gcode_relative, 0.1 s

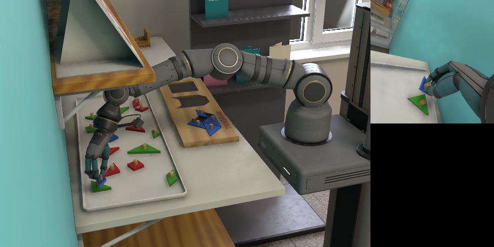R 685 53 65, 3 2 -100, 72 69 3, 7, tips 13 30 104, 20 50 105, 5 48 105. Base. Camera 739 1153 736, -23 -87 -44, -96 27 -3

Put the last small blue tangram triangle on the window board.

G91 G1 X-17.6 Y-25.8 Z1.7 A0.0 B-0.1 C-0.4 S3.9
